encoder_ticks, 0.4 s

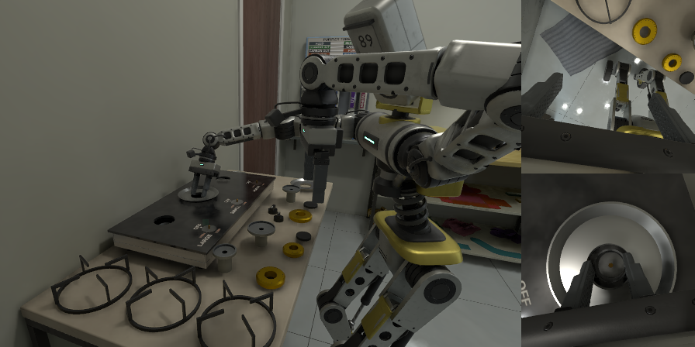R joints 87 23 -109 31 -48 65 -68, 653 -223 90, 20 43 -88, 91 -41 0, 38. L joints -15 122 41 124 -52 90 -131, 308 260 315, 0 0 -100, 0 -100 0, 110. Torso joints 401. Base. Camera 407 796 517, 1 -95 -32, -100 -2 2
3035,2314,811,2401,1506,2782,1273,38,1875,3433,2512,3456,1452,3071,562,110,401,0,0,2048

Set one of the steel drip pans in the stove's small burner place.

3031,2311,812,2393,1507,2783,1268,28,1874,3434,2512,3456,1452,3070,562,110,401,0,0,2048
